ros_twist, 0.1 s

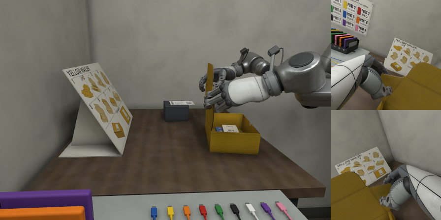R 718 -127 172, 45 69 -56, 84 -55 0, 26, tips 15 29 134, 25 72 135, 7 72 135, -11 43 71. L 719 150 172, 45 -70 -56, -84 -55 0, 26, tips 15 -30 134, 26 -72 135, 7 -71 135, -11 -43 71. Base. Camera 799 795 315, 10 -96 -26, -99 -10 1

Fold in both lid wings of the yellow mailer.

right_twist: {linear: {x: -0.001, y: -0.011, z: 0.010}, angular: {x: 0.00, y: 0.00, z: 0.00}}
right_gripper: {position: 0.027}
right_thumb: {thumb_x: 0.000, thumb_y: 0.000, thumb_z: 0.000}
right_index: {index_x: 0.000, index_y: 0.000, index_z: 0.000}
right_middle: {middle_x: 0.000, middle_y: 0.000, middle_z: 0.000}
right_ring: {ring_x: 0.000, ring_y: 0.000, ring_z: 0.000}
left_twist: {linear: {x: 0.000, y: 0.000, z: 0.000}, angular: {x: 0.00, y: 0.00, z: 0.00}}
left_gripper: {position: 0.026}
left_thumb: {thumb_x: 0.000, thumb_y: 0.000, thumb_z: 0.000}
left_index: {index_x: 0.000, index_y: 0.000, index_z: 0.000}
left_middle: {middle_x: 0.000, middle_y: 0.000, middle_z: 0.000}
left_ring: {ring_x: 0.000, ring_y: 0.000, ring_z: 0.000}
cmd_vel: {linear: {x: 0.000, y: 0.000}, angular: {z: 0.00}}
